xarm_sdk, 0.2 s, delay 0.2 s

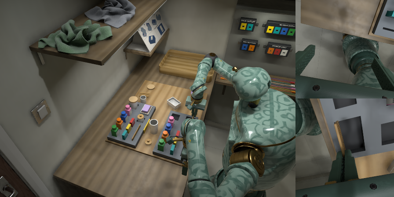R 369 -141 103, 0 -2 -100, 100 0 0, 3. L 318 266 230, 0 0 -100, 0 -100 0, 110. Base. Camera 267 797 1058, 29 -68 -67, -93 -37 -3
right.set_servo_cartesian([368.7, -140.9, 102.5, -180.0, 1.2, 90.0])
right.set_gripper_position(24)
left.set_servo_cartesian([318.3, 265.7, 230.0, -179.9, 0.1, 0.0])
left.set_gripper_position(850)
base.move(0.0, 0.0, 0.0)

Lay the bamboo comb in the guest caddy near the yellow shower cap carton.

right.set_servo_cartesian([371.9, -20.5, 102.9, -180.3, 0.3, 89.9])
right.set_gripper_position(3)
left.set_servo_cartesian([318.5, 265.8, 230.2, -180.0, 0.1, 0.1])
base.move(0.1, 0.1, 0.0)
